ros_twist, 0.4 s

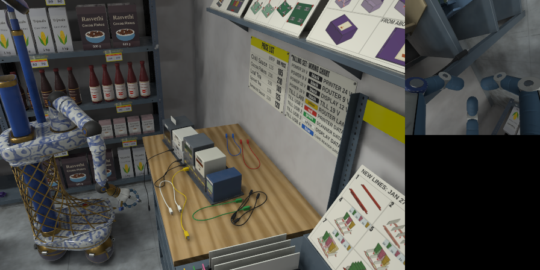R 361 -373 557, 74 -1 -67, -33 87 -38, 29, tips 0 -23 133, 19 11 133, -20 11 133. Base. Camera 60 -1916 1790, 38 80 -46, 90 -44 -2

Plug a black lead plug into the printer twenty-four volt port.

twist: {linear: {x: 0.052, y: -0.039, z: -0.053}, angular: {x: -0.01, y: -0.02, z: -0.33}}
gripper: {position: 0.029}
thumb: {thumb_x: 0.000, thumb_y: 0.000, thumb_z: 0.000}
index: {index_x: 0.000, index_y: 0.000, index_z: 0.000}
middle: {middle_x: 0.000, middle_y: 0.000, middle_z: 0.000}
cmd_vel: {linear: {x: 0.000, y: 0.000}, angular: {z: 0.000}}
